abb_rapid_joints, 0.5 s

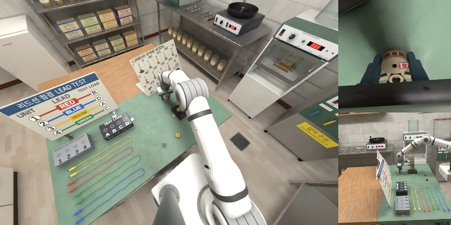R joints -71 65 62 0 53 2, 287 660 31, 0 0 -100, -93 36 0, 43. Torso joints 520. Base. Head 52 60. Camera -35 203 754, 31 40 -86, 79 -61 0
MoveAbsJ [-71.2,64.9,61.9,-0.3,53.2,2.2], vmax, fine, tool0;
g_MoveTo 42.6;
Set_torso [519.6];
Set_base [0.0,0.0,0.0];
Set_head [52.1,59.6];

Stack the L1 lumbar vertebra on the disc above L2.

MoveAbsJ [-78.4,57.6,75.0,0.0,47.0,29.0], vmax, fine, tool0;
g_MoveTo 32.7;
Set_head [51.9,59.6];
